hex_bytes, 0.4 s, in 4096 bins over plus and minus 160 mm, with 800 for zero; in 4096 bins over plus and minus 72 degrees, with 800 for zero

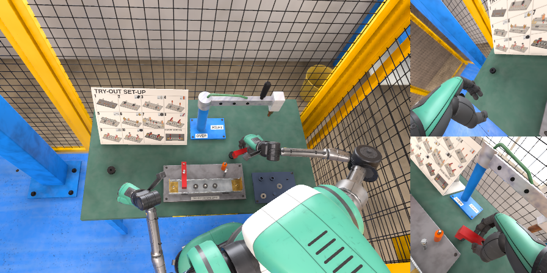R 276 1196 527, -9 100 -5, -36 1 93, 16, tips 15 33 123, 23 64 125, 5 64 125, -10 42 56, -22 42 51. L -192 1168 302, 0 100 0, 87 1 -49, 33, tips 15 -23 125, 23 -71 125, 6 -71 126, -10 -40 66, -21 -39 59. Base. Camera 1336, 7 89 44, 100 -8 0

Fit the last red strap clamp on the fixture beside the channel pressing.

B0162979A8497C14CEFCE800800800800800800800800800800800800800800800800800800800800800A83800800800800800800800800800800800800800800800800800800
